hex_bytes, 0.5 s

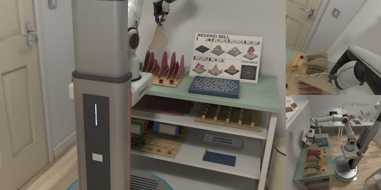R 110 267 1991, -8 100 5, -76 -9 65, 0, tips 21 58 176, 23 76 178, 9 63 89, -14 60 80, -31 60 72. Base. Camera 1372, 1 35 94, 100 -2 0

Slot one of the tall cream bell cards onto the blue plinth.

7E318A8E57F5786BEDFFF800800800800800800800800800800800800800800800800800800
